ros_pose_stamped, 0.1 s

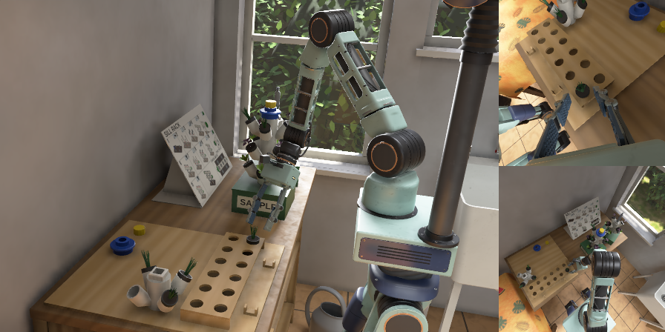R 373 -93 102, 24 52 -82, 90 -43 0, 54. Base. Camera 128 1213 790, 20 -91 -36, -97 -23 5
pose: {position: {x: 0.3730, y: -0.0932, z: 0.1024}, orientation: {x: -0.807, y: -0.509, z: -0.253, w: 0.161}}
gripper: {position: 0.0542}
base: {forward: 0.0000, left: 0.0000, turn_left: 0.000}

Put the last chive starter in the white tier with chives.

pose: {position: {x: 0.3794, y: -0.0798, z: 0.0804}, orientation: {x: -0.808, y: -0.508, z: -0.253, w: 0.159}}
base: {forward: 0.0000, left: -0.0002, turn_left: 0.000}
